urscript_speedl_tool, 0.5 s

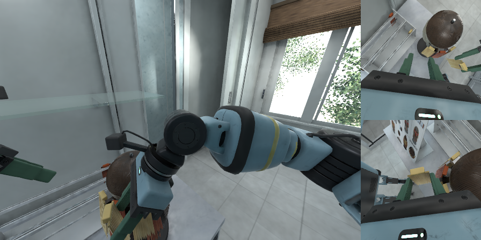R -114 255 151, -57 79 -22, -35 0 94, 46. L -283 180 190, 19 84 50, 94 0 -35, 39. Base. Camera 593, 0 34 94, 100 0 0

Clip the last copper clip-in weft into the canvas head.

speedl(in_tool([-0.150, 0.023, -0.026, -0.58, -0.04, 0.76]), a=5) # right
rq_move(177) # right
speedl(in_tool([0.036, -0.106, 0.214, 0.36, 0.09, -0.53]), a=5) # left
rq_move(165) # left
set_base([0.000, 0.000, 0.000])
